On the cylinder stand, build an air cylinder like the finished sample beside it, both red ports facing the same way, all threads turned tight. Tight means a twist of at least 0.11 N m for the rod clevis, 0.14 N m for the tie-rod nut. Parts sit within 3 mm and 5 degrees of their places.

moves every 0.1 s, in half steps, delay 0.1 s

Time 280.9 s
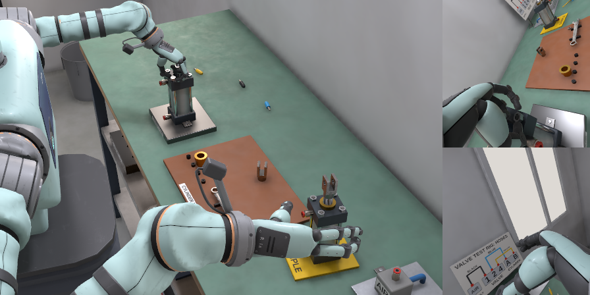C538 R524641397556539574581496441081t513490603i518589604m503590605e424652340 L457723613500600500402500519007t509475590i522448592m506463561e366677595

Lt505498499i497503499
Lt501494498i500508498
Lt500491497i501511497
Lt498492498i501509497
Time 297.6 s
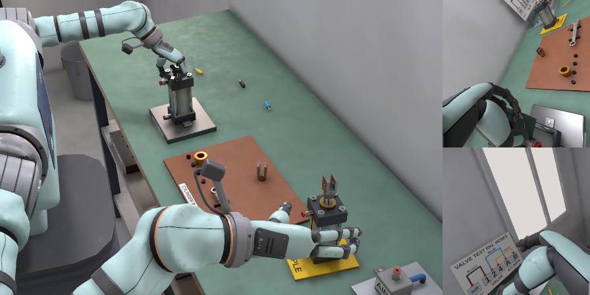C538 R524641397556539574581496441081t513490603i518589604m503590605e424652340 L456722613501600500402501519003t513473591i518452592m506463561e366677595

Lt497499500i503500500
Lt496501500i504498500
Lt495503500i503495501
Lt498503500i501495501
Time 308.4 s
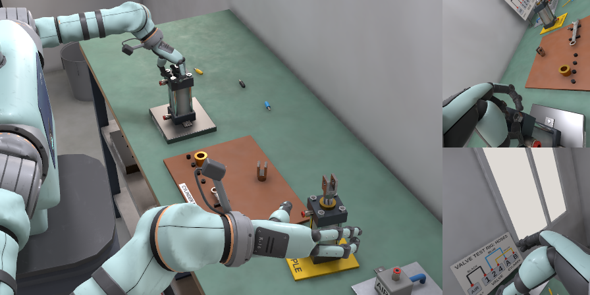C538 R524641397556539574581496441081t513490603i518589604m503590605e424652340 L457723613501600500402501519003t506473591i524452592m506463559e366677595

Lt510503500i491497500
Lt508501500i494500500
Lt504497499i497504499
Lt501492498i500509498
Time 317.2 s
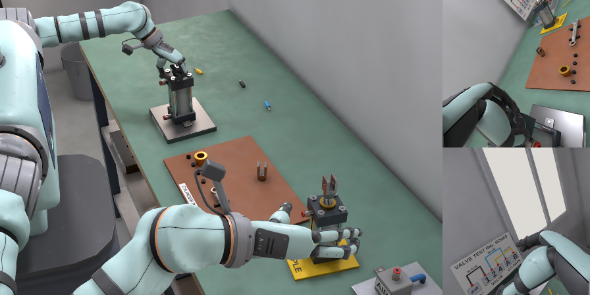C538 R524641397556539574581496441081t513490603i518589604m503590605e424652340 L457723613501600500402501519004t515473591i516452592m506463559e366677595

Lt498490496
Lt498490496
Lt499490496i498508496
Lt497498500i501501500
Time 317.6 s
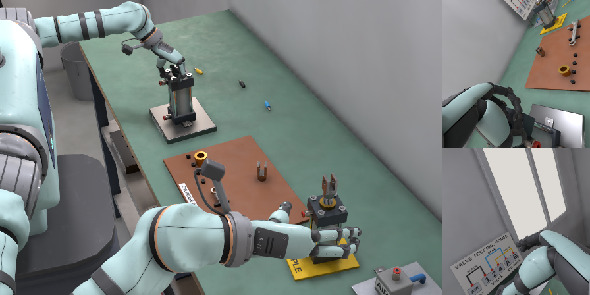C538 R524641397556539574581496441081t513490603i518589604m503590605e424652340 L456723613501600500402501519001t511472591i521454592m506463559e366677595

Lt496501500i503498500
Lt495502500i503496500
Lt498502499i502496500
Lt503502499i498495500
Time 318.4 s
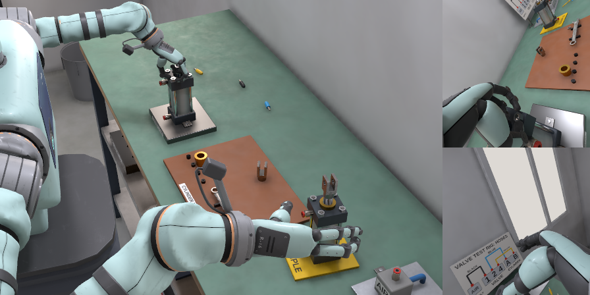C538 R524641397556539574581496441081t513490603i518589604m503590605e424652340 L457723613500600500402501519008t512476590i518448592m506463559e366677595

Lt501492498i500509498
Lt500490497i501510497
Lt498492498
hold
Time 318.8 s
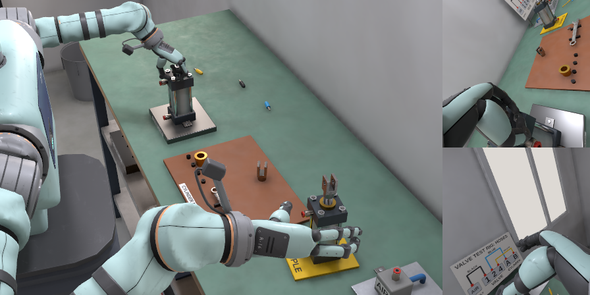C538 R524641397556539574581496441081t513490603i518589604m503590605e424652340 L457723613501600500402501519004t516473590i515452592m506463559e366677595

Lt498492497i502508496
Lt498491497
hold
Lt498491497i502509496
Lt498490497
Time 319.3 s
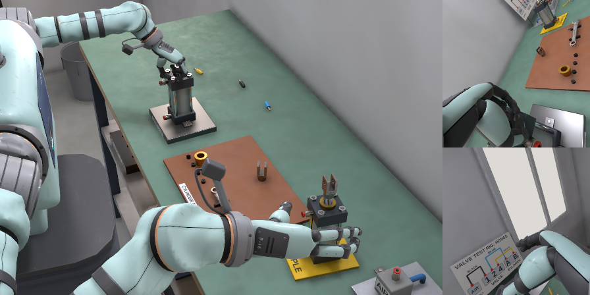C538 R524641397556539574581496441081t513490603i518589604m503590605e424652340 L457723613501600500402501519003t513473591i517452592m506463559e366677595

hold
Li498509495
Lt497499499i502500499
Lt496502499i503497499
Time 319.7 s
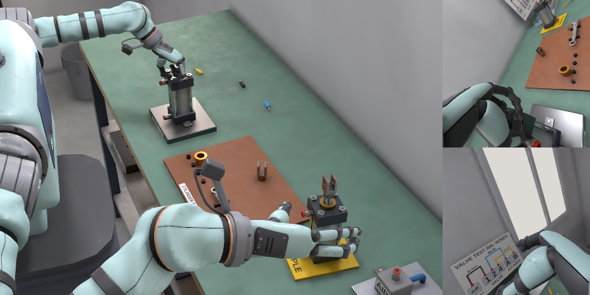C538 R524641397556539574581496441081t513490603i518589604m503590605e424652340 L456723613501600500402501519001t509471591i521454592m506463559e366677595

hold
Lt501503500i500496500
Lt506503500i495496500
Lt510503500i492496500
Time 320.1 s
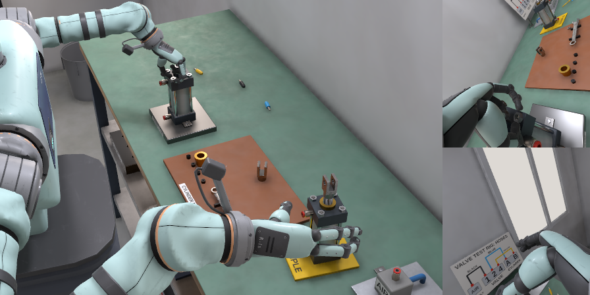C538 R524641397556539574581496441081t513490603i518589604m503590605e424652340 L457723613500600500402501519003t505473590i524451591m506463559e366677595

Lt509501500i493498500
Lt505498500i496502500
Lt502494498i499507498
Lt500491497i501511497
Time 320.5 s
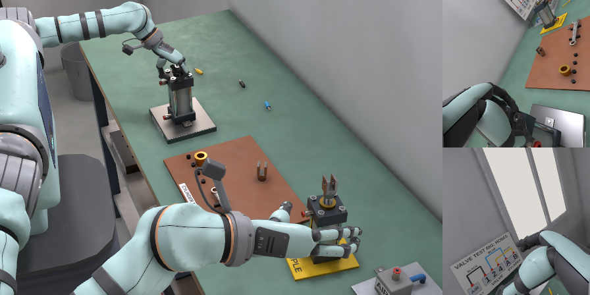C538 R524641397556539574581496441081t513490603i518589604m503590605e424652340 L457723613500600500402501519008t515476590i516448591m506463559e366677595

Lt499492498
hold
Lt499492497i502508496
Lt498491497
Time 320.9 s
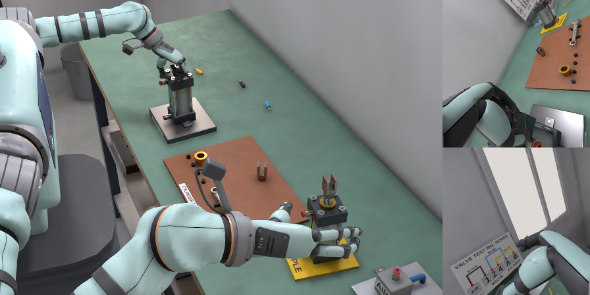C538 R524641397556539574581496441081t513490603i518589604m503590605e424652340 L457723613500600500402501519003t515473591i515452592m506463559e366677595

hold
hold
Lt499490496i501509496
hold
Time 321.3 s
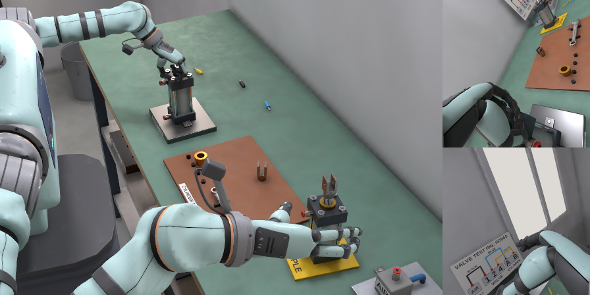C538 R524641397556539574581496441081t513490603i518589604m503590605e424652340 L457723613501600500402501519003t512473591i517452592m506463559e366677595

Li501509496
Lt496498499i503502499
Lt495501499i504499499
Li503497500
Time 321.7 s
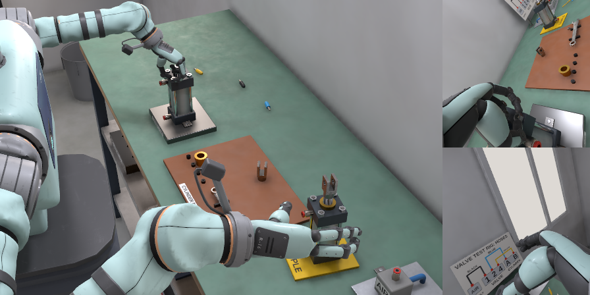C538 R524641397556539574581496441081t513490603i518589604m503590605e424652340 L456723613501600500402501519001t509472591i521454592m506463559e366677595

Lt499502500i501496500
Lt504503500i497496500
Lt508503500i493496500
Lt510503500i492497500
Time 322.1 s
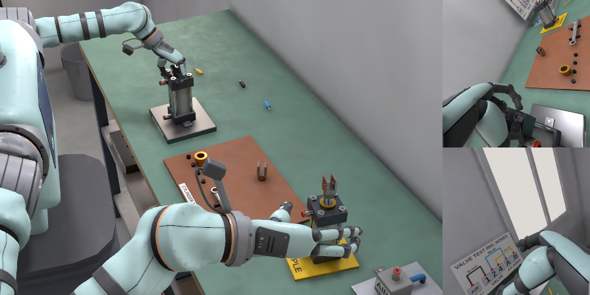C538 R524641397556539574581496441081t513490603i518589604m503590605e424652340 L457723613500600500402500519005t507474590i523450592m506463559e366677595

Lt507500500i495500500
Lt503496499i498505498
Lt501491498i501510497
Lt500490498i501510497
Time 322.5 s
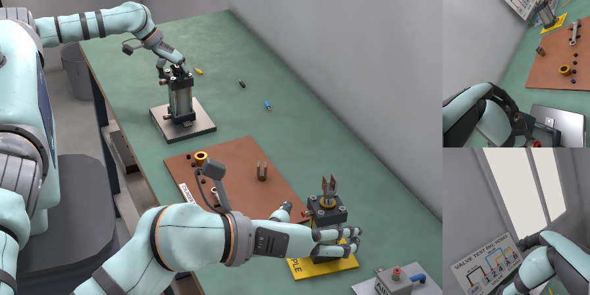C538 R524641397556539574581496441081t513490603i518589604m503590605e424652340 L457723613500600500402501519007t516475590i516449591m506463559e366677595

Lt498492498i501509497
Lt498491497
Lt498491496i502509496
Lt498491496
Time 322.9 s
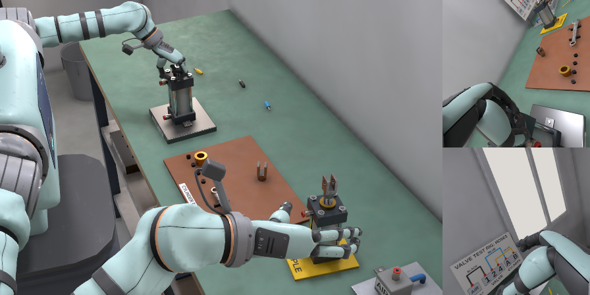C538 R524641397556539574581496441081t513490603i518589604m503590605e424652340 L457723613501600500402501519004t515474591i515451592m506463559e366677595

Lt498490496
Li502509496
Lt499490496
Lt500490496i501509496
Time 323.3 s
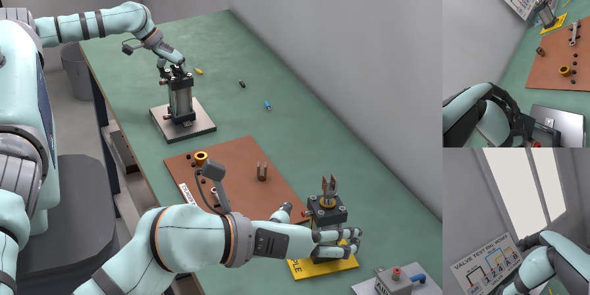C538 R524641397556539574581496441081t513490603i518589604m503590605e424652340 L457723613500600500402501519003t512473591i517452592m506463559e366677595

hold
Lt496500499i503500499
Lt495502499i503497499
Lt497502500
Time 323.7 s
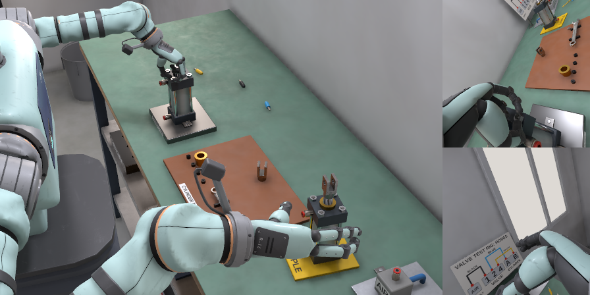C538 R524641397556539574581496441081t513490603i518589604m503590605e424652340 L456723613501600500402501519001t509472591i522454592m506463559e366677595

Lt502503500i499495500
Lt507503500i495495500
Lt510503500i492496501
Lt508501500i493499500
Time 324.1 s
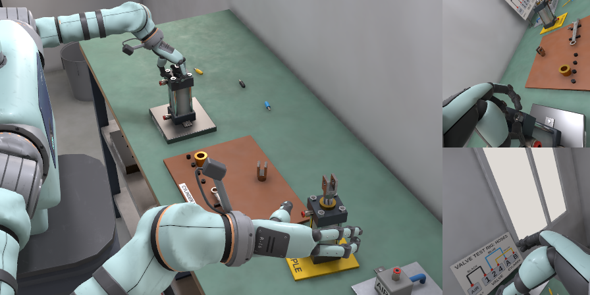C538 R524641397556539574581496441081t513490603i518589604m503590605e424652340 L457723613500600500402500519006t509475590i522449591m506463559e366677595

Lt504497499i496504499
Lt502493498i500509498
Lt500490497i501511497
Lt499492498i502509497
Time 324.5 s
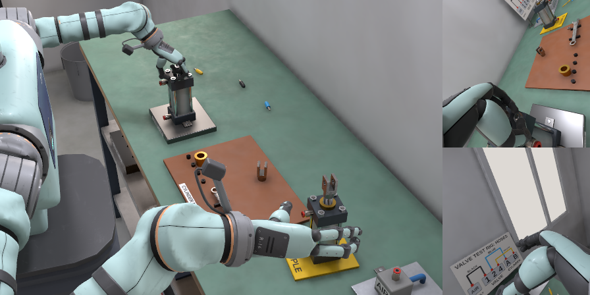C538 R524641397556539574581496441081t513490603i518589604m503590605e424652340 L457723613500600500402501519005t516474590i515450591m506463559e366677595

Lt498491497
hold
Lt498491496i501509495
Lt499490496i501509495
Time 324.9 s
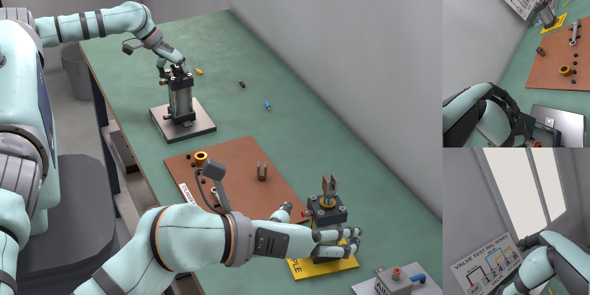C538 R524641397556539574581496441081t513490603i518589604m503590605e424652340 L457723613501600500402501519004t514474591i517451592m506463559e366677595

Lt499490496
hold
Lt500490496i500509496
Li500509496
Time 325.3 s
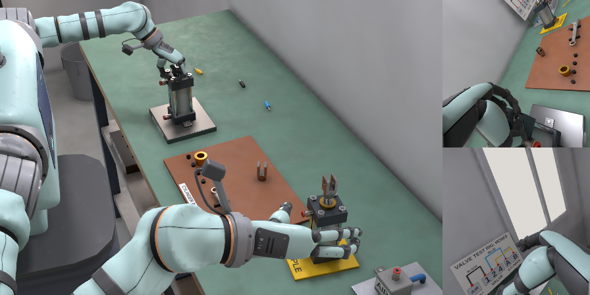C538 R524641397556539574581496441081t513490603i518589604m503590605e424652340 L457723613500600500402501519002t511473591i518452592m506463559e366677595

Lt497499500i504502500
Lt496501500i505498500
Lt496502500
Lt500502500i501496500
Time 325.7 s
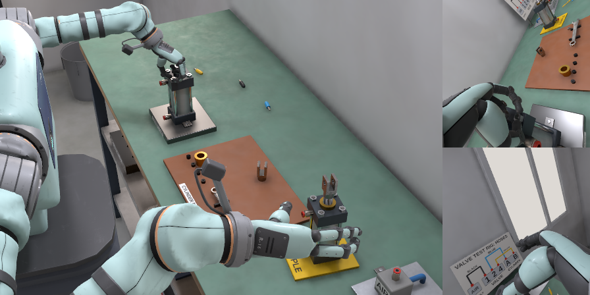C538 R524641397556539574581496441081t513490603i518589604m503590605e424652340 L456723613501600500402501519001t508472591i522454592m506463559e366677595

Lt505503500i496495500
Lt509503500i492496500
Lt509502500i492497500
Lt506499499i495502499
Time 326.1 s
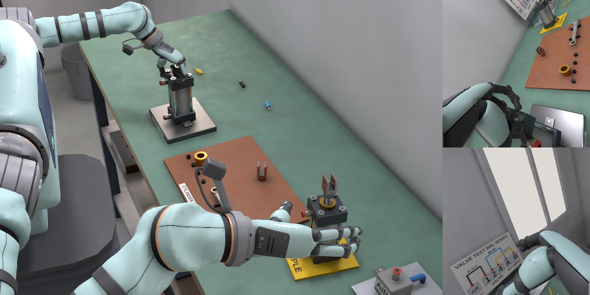C538 R524641397556539574581496441081t513490603i518589604m503590605e424652340 L457723613500600500402501519007t510475591i520447592m506463559e366677595

Lt502495498i498508497
Lt501491497i501512496
Lt498491498i501510497
hold
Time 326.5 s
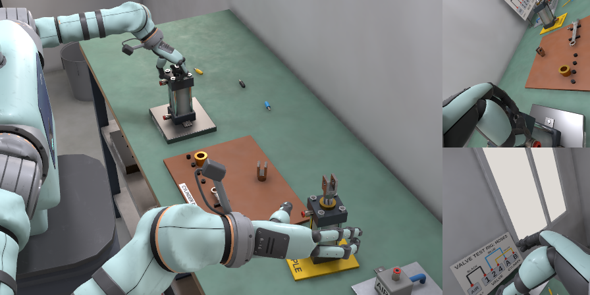C538 R524641397556539574581496441081t513490603i518589604m503590605e424652340 L457723613501600500402501519005t516474590i515451591m506463559e366677595

Lt498491497
Li502509495
Lt498491496
hold
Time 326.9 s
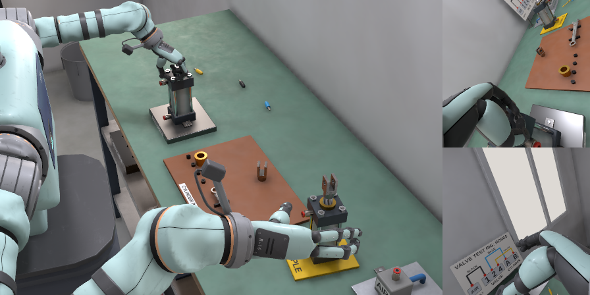C538 R524641397556539574581496441081t513490603i518589604m503590605e424652340 L457723613501600500402501519004t515474591i515451592m506463559e366677595

Lt497490496i502509495
hold
Li502509496
Lt500491497i500507497
